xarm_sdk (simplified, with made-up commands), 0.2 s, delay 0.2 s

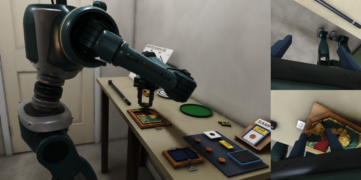R 370 -99 52, 0 0 -100, 40 -92 0, 47. L 317 281 277, 1 0 -100, 0 -100 0, 110. Base. Camera -212 -828 392, 56 78 -29, 82 -57 5
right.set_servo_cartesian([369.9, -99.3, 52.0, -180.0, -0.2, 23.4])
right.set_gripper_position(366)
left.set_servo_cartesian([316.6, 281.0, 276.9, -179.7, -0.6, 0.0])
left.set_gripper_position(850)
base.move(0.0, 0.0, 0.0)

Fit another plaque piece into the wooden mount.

right.set_servo_cartesian([348.7, -137.5, 48.5, -180.3, 0.1, -13.0])
right.set_gripper_position(320)
left.set_servo_cartesian([316.5, 280.9, 277.0, -179.7, -0.7, 0.0])
base.move(0.1, -0.1, 0.0)
